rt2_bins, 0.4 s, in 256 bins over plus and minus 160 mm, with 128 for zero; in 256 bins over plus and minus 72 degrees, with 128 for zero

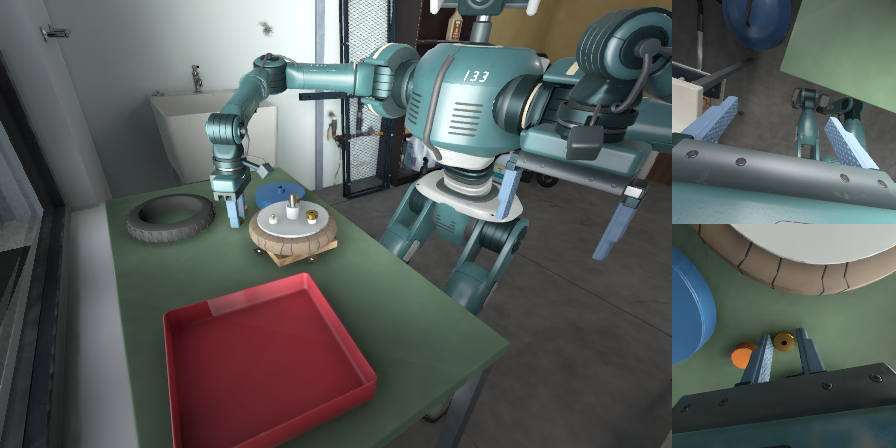R 511 -239 16, 0 -1 -100, 70 71 -1, 31. L 328 320 195, -2 1 -100, -1 -100 -1, 110. Base. Camera 781 415 412, -57 -64 -52, -76 65 3

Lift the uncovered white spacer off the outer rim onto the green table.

0 128 131 151 128 128 124 194 128 128 128 128 128 128 0 128 128 128
